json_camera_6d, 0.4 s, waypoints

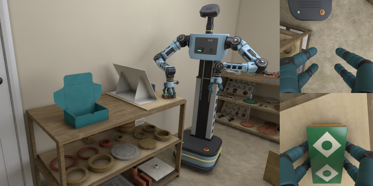R 248 28 1821, -2 96 28, 43 26 -86, 50, tips 19 -32 131, 19 34 131, -19 34 131, -19 -32 131. L 607 -2 1728, -3 96 28, 84 17 -51, 34, tips 18 25 131, 19 -25 131, -19 -24 131, -19 24 131. Base. Camera 565, 2 -96 -28
{"right": {"position": [0.248, 0.028, 1.821], "rotation": [0.903, -0.102, 0.418, 0.430, 0.264, -0.864], "gripper": 0.050, "thumb": [0.019, -0.032, 0.131], "index": [0.019, 0.034, 0.131], "middle": [-0.019, 0.034, 0.131], "ring": [-0.019, -0.032, 0.131]}, "left": {"position": [0.607, -0.002, 1.728], "rotation": [0.535, -0.222, 0.815, 0.845, 0.174, -0.506], "gripper": 0.034, "thumb": [0.018, 0.025, 0.131], "index": [0.019, -0.025, 0.131], "middle": [-0.019, -0.024, 0.131], "ring": [-0.019, 0.024, 0.131]}, "base": [0.000, 0.000, 0.000]}

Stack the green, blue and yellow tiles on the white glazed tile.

{"right": {"position": [0.247, 0.019, 1.818], "rotation": [0.910, -0.096, 0.403, 0.413, 0.267, -0.871], "gripper": 0.033, "thumb": [0.019, -0.002, 0.120], "index": [0.019, -0.013, 0.110], "middle": [-0.019, -0.013, 0.110], "ring": [-0.019, 0.014, 0.110]}, "left": {"position": [0.607, -0.002, 1.728], "rotation": [0.535, -0.223, 0.815, 0.845, 0.174, -0.506], "gripper": 0.034, "thumb": [0.018, 0.025, 0.131], "index": [0.019, -0.025, 0.131], "middle": [-0.019, -0.023, 0.131], "ring": [-0.019, 0.024, 0.131]}, "base": [0.000, 0.000, 0.000]}
